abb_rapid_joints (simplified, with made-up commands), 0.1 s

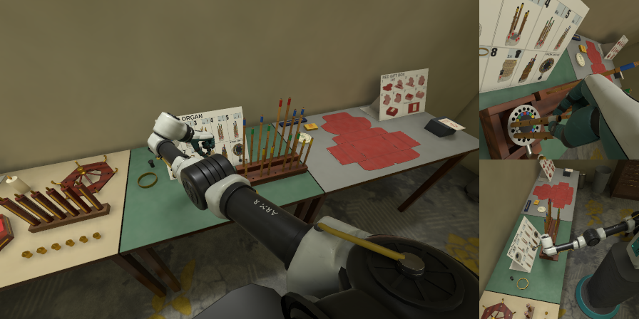R joints 66 -9 15 -45 -86 75, 639 -246 215, -22 -13 -97, 40 -92 4, 1, tips 15 35 124, 16 56 125, 7 45 63, -10 43 56, -22 42 51. Torso joints 456. Base. Head -32 44. Camera 63 -46 762, 61 -38 -70, -53 -85 0
MoveAbsJ [65.7,-8.9,15.3,-45.3,-85.5,75.4], v10, fine, tool0;
g_MoveTo 0.6;
Set_thumb [15.0,35.2,123.7];
Set_index [16.0,56.3,125.1];
Set_middle [6.6,45.4,62.9];
Set_ring [-10.4,42.8,55.9];
Set_little [-21.8,41.7,50.7];
Set_torso [456.0];
Set_base [0.0,0.0,0.0];
Set_head [-32.0,44.1];

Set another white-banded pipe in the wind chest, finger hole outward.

MoveAbsJ [65.6,-8.9,15.2,-45.2,-85.4,75.5], v20, fine, tool0;
g_MoveTo 0.0;
Set_thumb [16.0,39.2,122.7];
Set_index [17.0,52.3,124.1];
Set_middle [6.6,45.4,62.7];
Set_ring [-10.6,43.1,55.6];
Set_little [-21.1,40.9,51.4];
Set_base [0.1,-0.1,0.0];
